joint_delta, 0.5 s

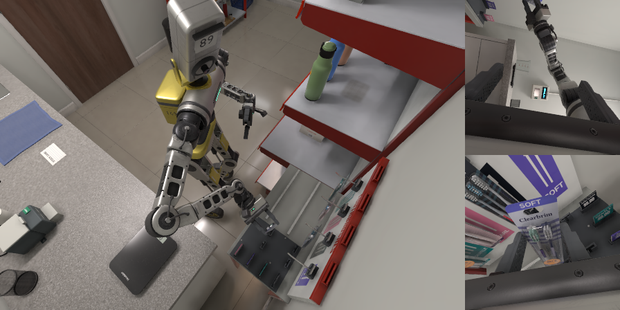R joints 71 88 -108 135 -3 -71 -48, 399 -411 951, 75 -42 -51, -62 -70 -34, 50. L joints -26 27 -16 130 -69 55 2, 224 12 989, 9 -99 12, -1 12 99, 110. Torso joints 449. Base. Camera 346 -629 1843, -15 49 -86, 97 22 -5

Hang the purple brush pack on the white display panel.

R557617559420564710192497 L501500500501499499502500 T499 B500500500
